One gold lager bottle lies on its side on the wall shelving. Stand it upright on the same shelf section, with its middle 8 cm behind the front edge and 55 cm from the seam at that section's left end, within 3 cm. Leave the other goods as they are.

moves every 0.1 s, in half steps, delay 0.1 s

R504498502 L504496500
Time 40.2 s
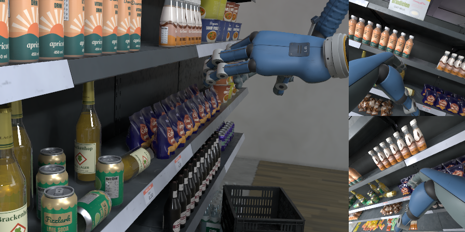C512 R579538628464552422410504544154t526483696i537667699m507668700r478668694e675420621 L544527511469554578594529517153t526517696i537333699m507332700r478331694e631480362

Re503504516
Re523502538
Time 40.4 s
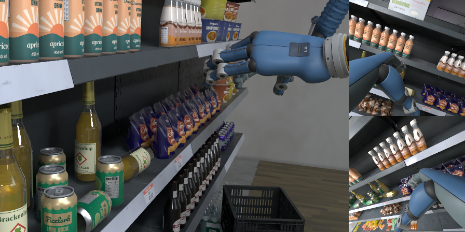C512 R579538628464552422410505544154t526483696i537667699m507668700r478668694e675420621 L544527511469554579594529517153t526517696i537333699m507332700r478331694e631480362

Re542500557
Re549500566
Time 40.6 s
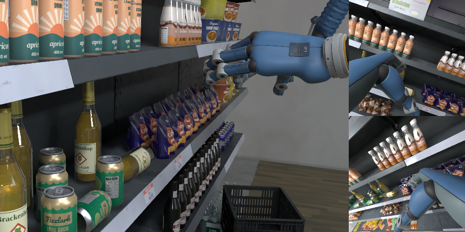C512 R579538627465552422410505544154t526483696i537667699m507668700r478668694e679419626 L544527511469554579594529517153t526517696i537333699m507332700r478331694e631480362

Re551504568
Re551508568
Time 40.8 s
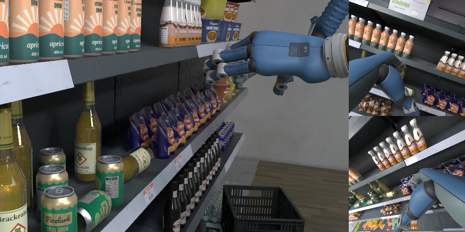C512 R579538628465552422410505544154t526483696i537667699m507668700r478668694e684419632 L544527511469554579594529517153t526517696i537333699m507332700r478331694e631480362

R504496500e551512568
Re551514568
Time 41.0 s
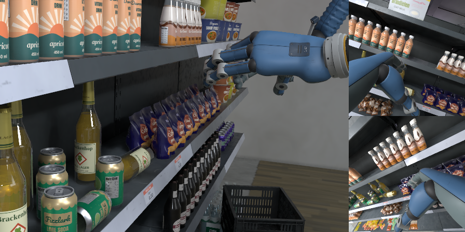C512 R579538628465552422410505544154t526483696i537667699m507668700r478668694e689420638 L544527511469554579594529517153t526517696i537333699m507332700r478331694e631480362

Re551518568 L504496500
Re549522568
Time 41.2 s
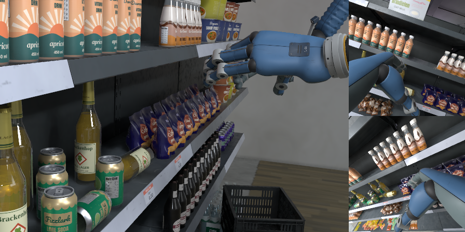C512 R579538628465552422410505544154t526483696i537667699m507668700r478668694e692420641 L544527511469554579594529517153t526517696i537333699m507332700r478331694e631480362

Re547526566
Re547530566
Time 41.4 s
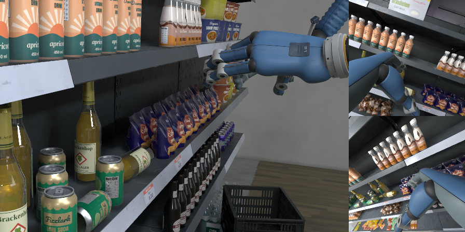C512 R579538628465552422410505544154t526483696i537667699m507668700r478668694e699423649 L545527511469554579594529517153t526517696i537333699m507332700r478331694e631480362

Re545534566
Re543538568
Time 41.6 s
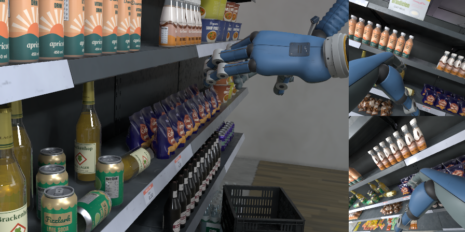C512 R579538628465552422410505544154t526483696i537667699m507668700r478668694e702424652 L545527511469554579594529517153t526517696i537333699m507332700r478331694e631480362

Re541540565
Re539542563
